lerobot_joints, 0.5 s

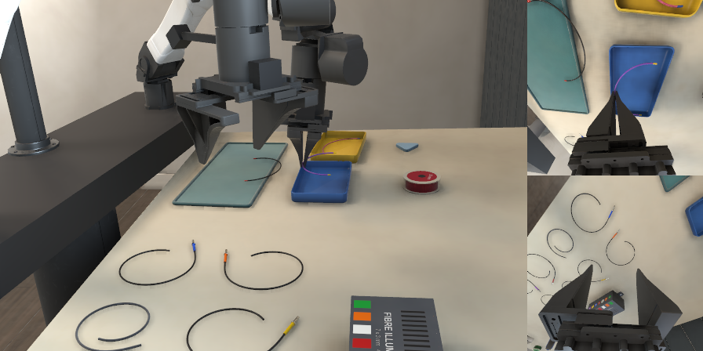R joints 10 29 75 77 91 48, 418 -206 165, -1 -2 -100, 61 79 -2, 75. L joints 31 49 68 62 81 -47, 436 78 45, -8 -14 -99, 98 19 -10, 2. Camera 661 -813 380, -30 88 -36, 95 29 -7
{"right_j1.pos": 10.1, "right_j2.pos": 29.3, "right_j3.pos": 74.6, "right_j4.pos": 76.8, "right_j5.pos": 90.9, "right_j6.pos": 47.8, "right_grip.pos": 100, "left_j1.pos": 31.1, "left_j2.pos": 49.3, "left_j3.pos": 68.3, "left_j4.pos": 62.1, "left_j5.pos": 80.8, "left_j6.pos": -47.4, "left_grip.pos": 3}

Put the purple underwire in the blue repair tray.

{"right_j1.pos": 10.1, "right_j2.pos": 29.3, "right_j3.pos": 74.6, "right_j4.pos": 76.8, "right_j5.pos": 90.9, "right_j6.pos": 47.8, "right_grip.pos": 100, "left_j1.pos": 30.8, "left_j2.pos": 51.2, "left_j3.pos": 70.3, "left_j4.pos": 57.0, "left_j5.pos": 80.5, "left_j6.pos": -47.5, "left_grip.pos": 2}
